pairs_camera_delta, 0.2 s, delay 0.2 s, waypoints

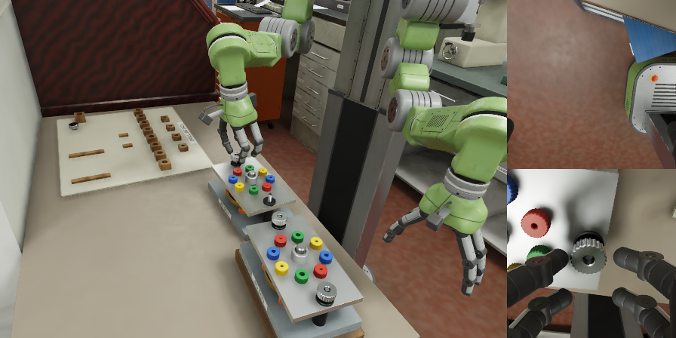R -29 -45 850, 9 77 63, -59 -47 66, 34, tips 18 -25 147, 18 25 147, -18 25 147, -18 -25 147. L 319 157 630, -7 84 54, -64 -45 63, 126, tips 18 74 147, 18 -74 147, -18 -74 147, -18 74 147. Base. Camera 520, 7 -84 -53

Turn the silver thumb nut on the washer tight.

R: position x=-10 y=-4 z=+6 rotation rx=+2.8 ry=-35.6 rz=-22.7 grip=-12 thumb thumb_x=+0 thumb_y=+6 thumb_z=+0 index index_x=+0 index_y=-5 index_z=+0 middle middle_x=+0 middle_y=-5 middle_z=+0 ring ring_x=+0 ring_y=+4 ring_z=+0 | L: position x=+0 y=+0 z=+0 rotation rx=-0.1 ry=+0.0 rz=+0.0 | base forward=+0 left=+0 turn_left=+0.0
